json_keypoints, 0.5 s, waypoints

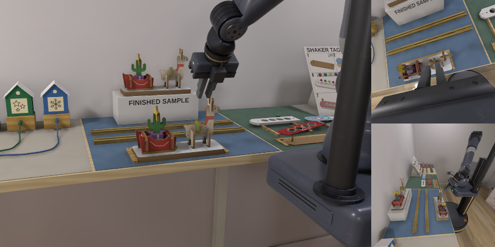R 343 262 178, 56 0 -83, 0 -100 0, 15. Base. Camera -540 629 371, 90 -32 -28, -33 -94 3
{"arm": {"points": [276.2, 262.2, 278.2, 342.8, 279.8, 178.4, 342.8, 244.9, 178.4]}, "base": [0.0, 0.0, 0.000]}

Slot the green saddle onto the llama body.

{"done": true}
